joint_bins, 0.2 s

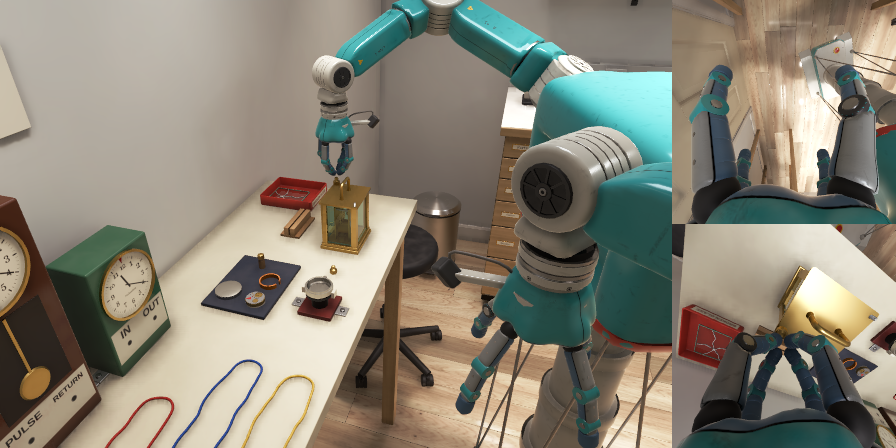R joints 114 66 -122 93 -60 64 158, 494 -334 161, 1 1 -100, 57 82 1, 9, tips 0 -12 123, 10 0 123, 0 10 122, -12 0 123. L joints 81 98 -61 135 -67 91 -9, 300 340 234, 0 0 -100, 40 -91 0, 126, tips 0 73 123, 73 0 123, 0 -73 123, -73 0 123. Torso joints 505. Base. Camera 473 663 604, 2 -86 -51, -100 -1 -3

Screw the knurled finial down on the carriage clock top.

131 125 145 126 129 146 64 40 128 125 128 132 128 128 128 131 128 125 128 128 128 127 128 128 128 128 128 255 128 128 128 128 128 128 128 128 128 128 128 128 128 128 128 128
